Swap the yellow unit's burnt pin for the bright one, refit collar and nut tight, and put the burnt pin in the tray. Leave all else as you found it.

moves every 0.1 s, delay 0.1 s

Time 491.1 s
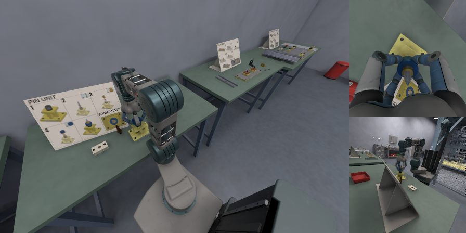C545 R444624368499600500407499463043t500469656i531500657m500532657r469500657e491546314

R500502500500558500500t500507497i487500495m500487495r512500495
R500502500500554500500t500499500i501500500m500501500r499500500
R500502501500535499500t500497500i503500500m500503500r497500500
R500502501500515499500t500496500i505500500m500505500r495500500
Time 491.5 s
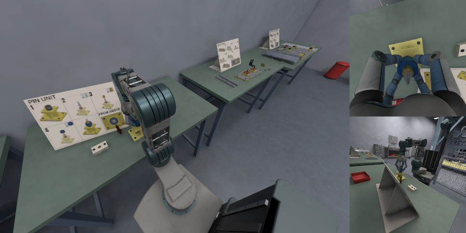C545 R444624368499600500409499542046t500468657i532500657m500533657r467500657e485546310

R500501501500503500500t500485500i516500500m500515500r485500500
R500500500t500483500i516500500
Rt500490501i510500500m500509500r491500500
hold
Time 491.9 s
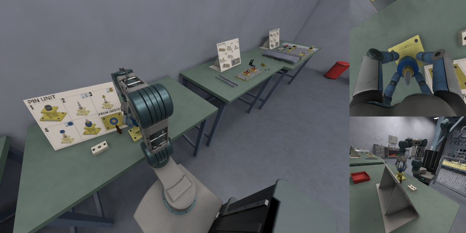C545 R444624368500600500415500553071t500455657i545500658m500545658r456500658e484546309

R498499511
R494498530t500501500i499500500
R484499526
R472500497
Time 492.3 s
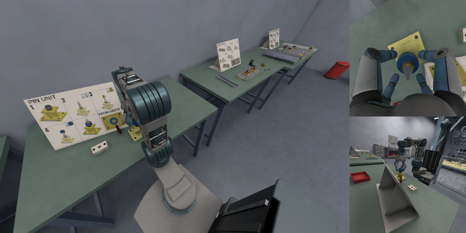C545 R443624373500600500415500553076t500452658i548500658m500547658r453500658e482545314

R474499466
R489500449t500512499
R515500457t500516499
R542500475t500506499
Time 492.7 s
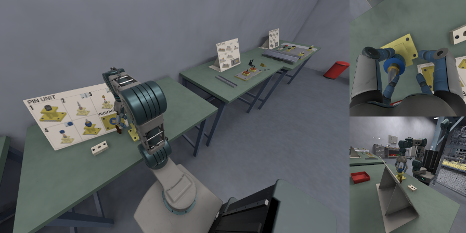C545 R436624365500600501415500553079t500449658i548500658m500547658r450500658e482546310

R549501496t500501500r517500499
R538500525t500498500r516500498
R520501545r505500499
R498501548m500484499r501500500
